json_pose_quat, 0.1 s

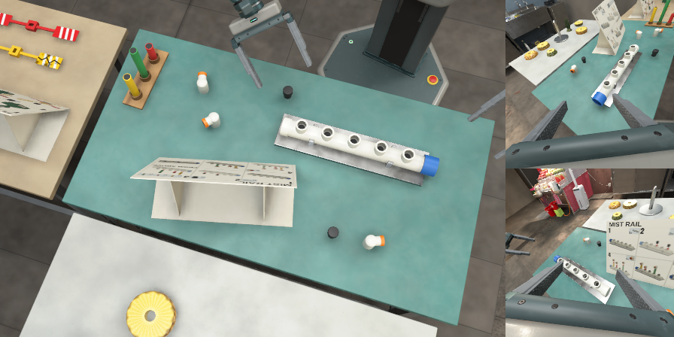R 658 -160 334, 32 69 -65, 62 -67 -41, 128. L 505 367 220, 62 -39 -68, -58 -82 -6, 110. Base. Camera 1235 141 1476, -26 -20 -94, -51 86 -4
{"right": {"position": [0.658, -0.160, 0.334], "rotation": [0.316, -0.870, -0.256, -0.277], "gripper": 0.128}, "left": {"position": [0.505, 0.367, 0.220], "rotation": [0.096, 0.869, -0.288, 0.391], "gripper": 0.110}, "base": [0.000, 0.000, 0.000]}

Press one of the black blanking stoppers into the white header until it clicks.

{"right": {"position": [0.658, -0.160, 0.333], "rotation": [0.317, -0.870, -0.257, -0.277]}, "left": {"position": [0.534, 0.341, 0.205], "rotation": [0.089, 0.874, -0.273, 0.392], "gripper": 0.105}}
